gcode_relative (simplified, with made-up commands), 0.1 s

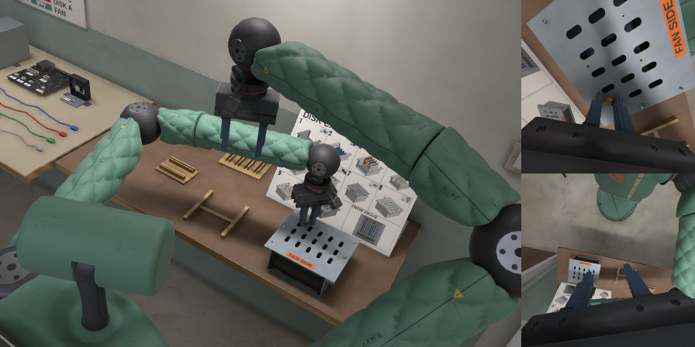R 430 -4 482, 0 0 -100, -47 88 0, 54. L 741 -58 96, 0 0 -100, -77 64 0, 20. Base. Camera -243 -410 1034, 70 37 -61, 55 -82 13

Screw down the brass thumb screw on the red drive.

T1 G91 G1 X0.2 Y-0.3 Z-0.1
T2 G91 G1 X-0.4 Y0.5 Z0.5 A0.1 B0.0 C3.7 S19.8
